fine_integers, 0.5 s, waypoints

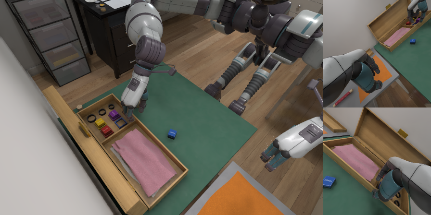R 898 -49 82, 1 -1 -100, 98 18 0, 19, tips 21 31 153, 22 86 155, 9 54 89. L 715 400 153, -1 0 -100, -98 21 1, 26, tips 21 -35 153, 30 -81 155, 6 -82 155. Base. Camera 1132 333 675, -43 -45 -78, -74 68 2
89822,-4900,8195,20086,23995,-75,1901,2102,3070,15314,2240,8592,15458,888,5429,8899,71524,40048,15283,19718,-24388,-84,2642,2122,-3463,15309,2974,-8113,15491,577,-8178,15469,0,0,0

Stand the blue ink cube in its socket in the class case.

82962,8068,6785,16797,26487,73,1934,2125,3123,15313,2230,8545,15451,887,5429,9173,71505,40052,15357,19727,-24395,-70,2642,2131,-3476,15332,2994,-8171,15486,575,-8181,15465,13,13,-1
